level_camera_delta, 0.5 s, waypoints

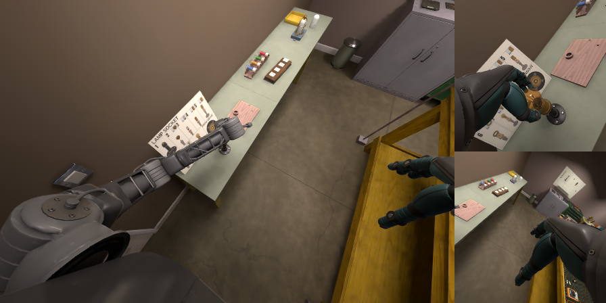R 300 280 49, 0 100 0, 57 0 82, 96, tips 15 -12 123, 21 106 124, 4 106 125, -13 107 122. L -16 694 430, -1 100 -1, 51 0 -86, 55, tips 15 -12 124, 24 -82 125, 6 -82 126, -10 -40 66. Base. Camera 1746, 0 91 43, 100 0 0

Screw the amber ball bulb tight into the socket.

R500500500 L501500501500521500487t500492500i499504500m501503500r500500499 B500500500
